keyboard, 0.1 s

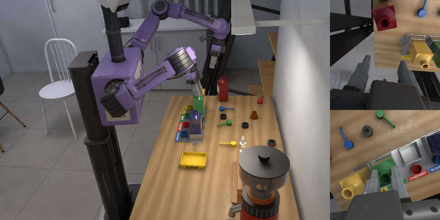R 101 742 1399, 24 96 -11, -43 0 -90, 24. L 204 673 1593, -21 98 7, -30 0 -95, 54. Base. Camera 905, -5 51 86, 100 10 0

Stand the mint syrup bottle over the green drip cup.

R> f1 z22
